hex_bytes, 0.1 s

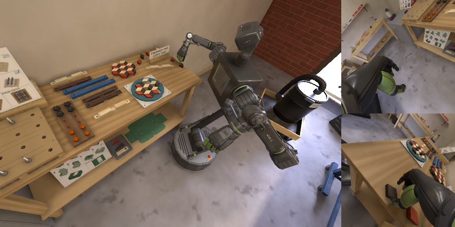R 221 838 1268, 0 100 -1, -46 0 -89, 29, tips 15 16 124, 15 77 126, 7 43 74, -10 40 66, -22 39 59. L 260 606 307, -1 100 0, 89 1 45, 29, tips 14 -16 124, 15 -77 125, 6 -43 74, -10 -41 66, -21 -39 59. Base. Camera 889, 11 79 61, 99 -14 0

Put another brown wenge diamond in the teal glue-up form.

800800800800800800B378008008008008008008008008008008008008008008008027FA801800800800B25800800800800800800800800800800800800800800800800800800
